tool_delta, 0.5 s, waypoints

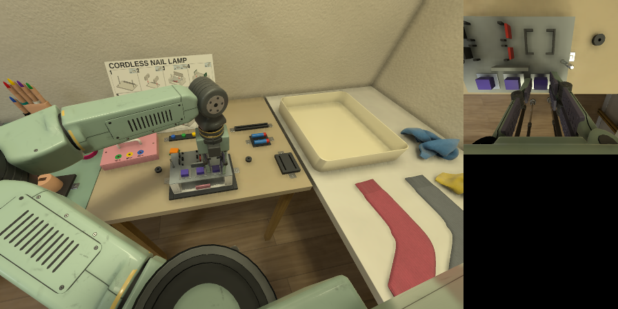R -51 454 350, 0 100 0, 98 0 18, 32. Base. Camera 546, 0 75 66, 100 0 0

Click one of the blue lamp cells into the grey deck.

R527533436500500462495 B501500500
